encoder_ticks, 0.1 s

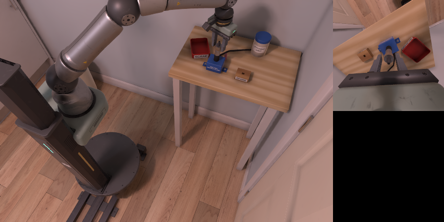R joints 59 43 16 64 -12 74 -22, 445 -494 135, 0 -1 -100, 38 92 -1, 38. Torso joints 456. Base. Camera -360 -642 890, 48 25 -84, 40 -92 -5
2721,2535,2231,2780,1917,2892,1801,38,456,0,0,2048

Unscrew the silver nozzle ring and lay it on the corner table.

2684,2529,2161,2780,1967,2887,2080,38,456,0,0,2048
